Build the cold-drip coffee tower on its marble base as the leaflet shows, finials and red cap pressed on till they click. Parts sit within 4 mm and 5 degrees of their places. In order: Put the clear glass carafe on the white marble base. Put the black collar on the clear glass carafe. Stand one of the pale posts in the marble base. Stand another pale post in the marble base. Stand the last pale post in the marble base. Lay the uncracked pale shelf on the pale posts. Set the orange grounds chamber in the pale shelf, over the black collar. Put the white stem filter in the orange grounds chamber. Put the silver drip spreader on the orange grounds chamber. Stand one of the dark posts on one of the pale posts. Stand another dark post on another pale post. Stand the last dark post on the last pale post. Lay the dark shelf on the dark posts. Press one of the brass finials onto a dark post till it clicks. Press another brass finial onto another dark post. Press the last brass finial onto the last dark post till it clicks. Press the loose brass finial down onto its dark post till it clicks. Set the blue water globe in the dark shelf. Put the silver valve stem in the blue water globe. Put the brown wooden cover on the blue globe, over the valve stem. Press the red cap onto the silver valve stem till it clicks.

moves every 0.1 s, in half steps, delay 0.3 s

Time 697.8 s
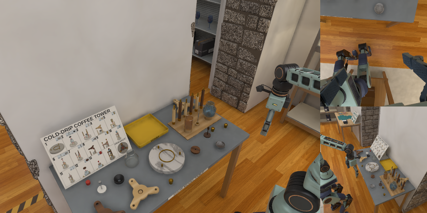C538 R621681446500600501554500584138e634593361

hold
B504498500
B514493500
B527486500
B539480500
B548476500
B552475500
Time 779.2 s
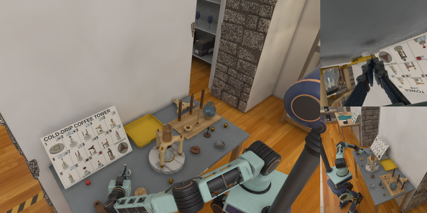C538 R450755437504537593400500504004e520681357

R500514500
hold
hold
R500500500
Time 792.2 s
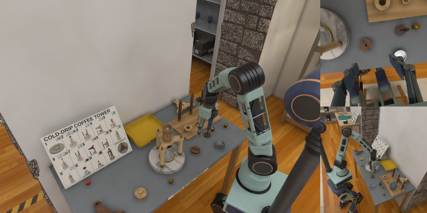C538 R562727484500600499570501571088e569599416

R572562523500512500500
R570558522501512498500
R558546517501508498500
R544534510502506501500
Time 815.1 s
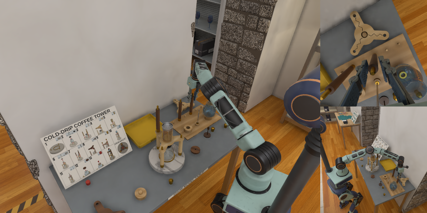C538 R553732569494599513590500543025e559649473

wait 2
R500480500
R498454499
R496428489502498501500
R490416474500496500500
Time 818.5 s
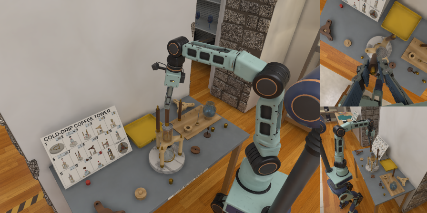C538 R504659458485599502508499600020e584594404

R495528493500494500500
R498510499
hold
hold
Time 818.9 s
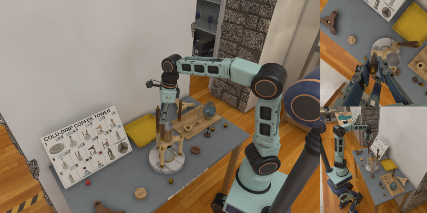C538 R499674451485599499494500600020e582594403

R500518500
R500538497
R500544497e489502494
R501538498e489502494
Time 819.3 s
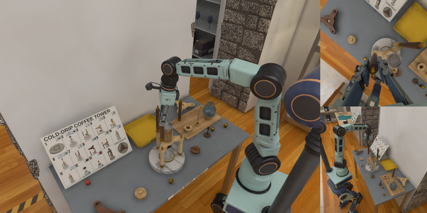C538 R499675451485599499494500600020e582594403

R501528498e493502496
R502520501
R500514500
R500514500
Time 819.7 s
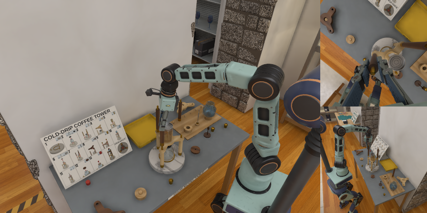C538 R499684450485599499494500600020e580595403

R500516500
R500516500
R500516500
R500514500
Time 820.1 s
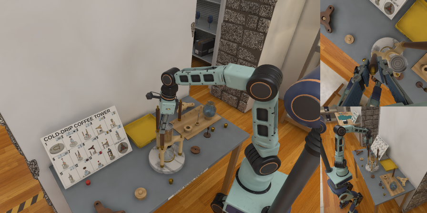C538 R499688450485599499494500600020e579595402

R500510500
hold
hold
R500504500500500500513
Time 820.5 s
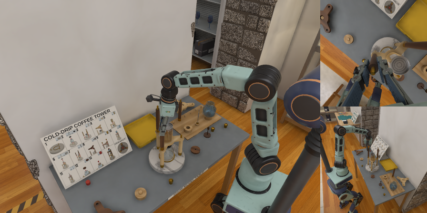C538 R499691450485599499494500600020e577596402

hold
hold
hold
hold
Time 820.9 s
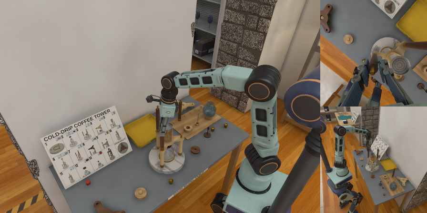C538 R499692450485599499494500600026e577596402

hold
R500466500
R502430501
R502404501
R503402513500502500503
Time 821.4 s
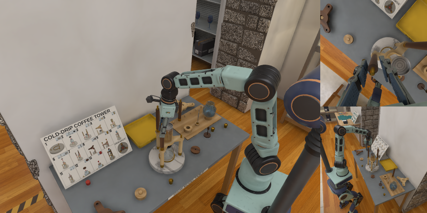C538 R499691450485599499494500600033e577596402

R510428545500512497503
R521462582500522497500
R525492601500526497500
R529508609500526497500
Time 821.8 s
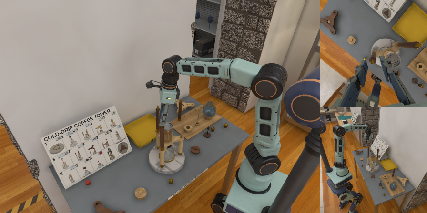C538 R500671453485599500495500600036e582594403

R529520607500528497500e438520524
R530528605500530497505e437524529
R530536602500532497500
R529540599501532498500
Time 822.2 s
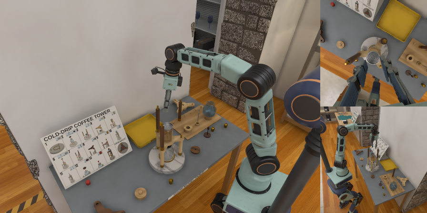C538 R505670474487599502514500599036e574597407

R529544599503532497500
R529546597501530496504
R529550597500530497500
R529550597501528498500
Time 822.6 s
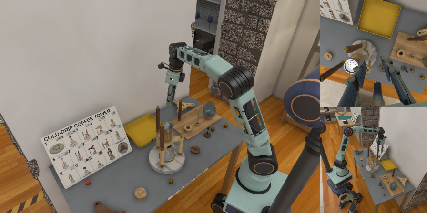C538 R512678496490599503537501593041e561603415

R532550596501530498500e468552570
R532548594501530498500e474556572
R533550595501530498500e483560580
R533550595500528500500e495562581
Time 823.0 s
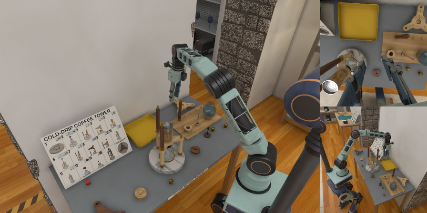C538 R518689517494600504557500582045e552612430

R534548593500528500500
R534546588501526498500
R530538571501522498500
R521528553500516500500
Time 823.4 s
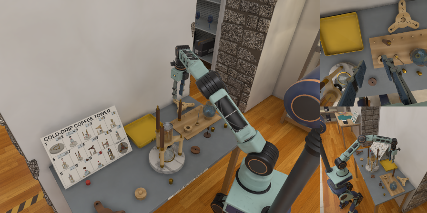C538 R526699538496600504573500568045e548626447

R511514530
R502504510502502501500
hold
hold
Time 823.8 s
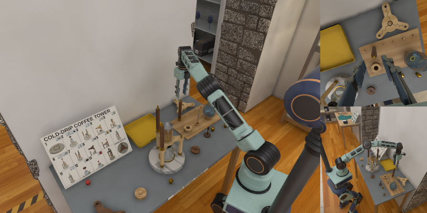C538 R532707552498600503583500556045e552640463

R498522499500500500490
R497546497
R497560497
R498562499
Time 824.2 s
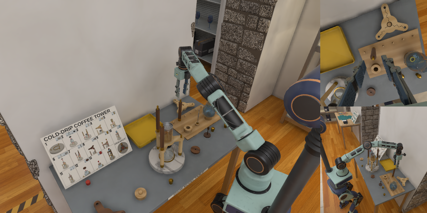C538 R532708552497600504583500556045e553640464

R500564500
R500562500
R500556500e485518496
R500546500
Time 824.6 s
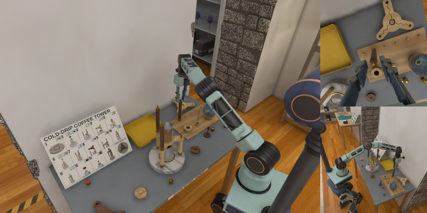C538 R531721552497600503583500556035e550643464

R500524500
R500508500
hold
R500500500501500498475
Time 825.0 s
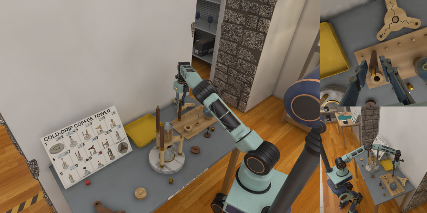C538 R531732552497600503583500556035e548646464

hold
hold
hold
hold
